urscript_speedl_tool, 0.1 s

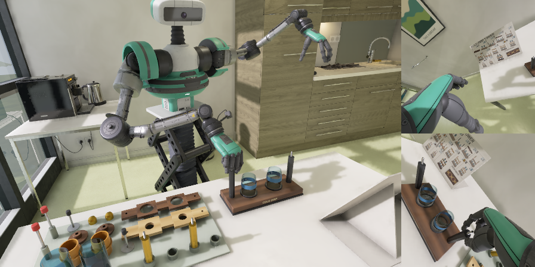R 86 424 676, -1 100 -3, 69 -1 -73, 1, tips 6 35 124, 27 57 125, 7 45 69, -10 42 62, -22 41 56. L 520 104 1096, 0 100 0, -61 0 79, 96, tips 15 12 123, 21 -106 124, 4 -106 125, -13 -107 122, -28 -104 102. Base. Camera 1309, -2 38 92, 100 5 0

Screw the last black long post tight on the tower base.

speedl(in_tool([0.000, 0.000, 0.000, 0.00, 0.00, 0.00]), a=5) # right
rq_move(255) # right
set_thumb([0.009, 0.008, -0.013]) # right
set_index([0.000, 0.000, 0.000]) # right
set_middle([0.000, 0.000, 0.000]) # right
set_ring([0.000, 0.000, 0.000]) # right
set_little([0.000, 0.000, 0.000]) # right
speedl(in_tool([0.000, 0.000, 0.000, 0.00, 0.00, 0.00]), a=5) # left
rq_move(0) # left
set_thumb([0.000, 0.000, 0.000]) # left
set_index([0.000, 0.000, 0.000]) # left
set_middle([0.000, 0.000, 0.000]) # left
set_ring([0.000, 0.000, 0.000]) # left
set_little([0.000, 0.000, 0.000]) # left
set_base([0.000, 0.000, 0.00])
